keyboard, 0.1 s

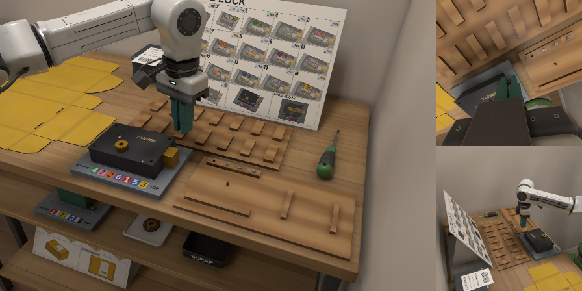R -57 424 636, 1 100 0, 79 -1 -61, 8. Base. Camera 1368, 2 60 80, 100 -4 0

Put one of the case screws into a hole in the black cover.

> a11 w3 q11 x8
